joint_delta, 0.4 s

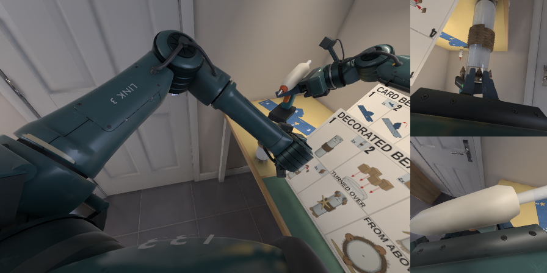R joints 98 15 -104 50 -34 48 -59, 662 21 309, 24 77 -59, 96 -28 4, 54. L joints 101 2 -123 94 -143 82 -62, 575 9 202, 87 19 -45, -17 98 7, 16. Torso joints 473. Base. Camera 103 36 566, 65 32 -69, 44 -90 0

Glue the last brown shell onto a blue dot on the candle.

R498500500499500500499497 L499500499495499496498497 B500500500
